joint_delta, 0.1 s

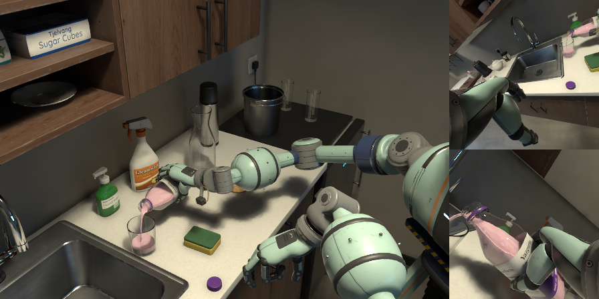R joints 44 58 -44 92 -2 -73 76, 656 -538 103, 37 -43 -83, 60 -57 56, 65, tips 16 5 124, 20 84 125, 4 84 126, -13 85 122. L joints 94 20 -79 115 60 -96 83, 492 -25 210, 0 0 -100, -99 14 0, 75, tips 15 -1 124, 23 -92 126, 6 -92 125, -10 -40 66. Torso joints 446. Camera 741 582 899, -20 -84 -51, -97 23 0

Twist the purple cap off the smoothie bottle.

R501502501505503496498485t503553485i500469494m501482496r500494499 L500501500502500499501501t500500500i500500500m500500500r500500500
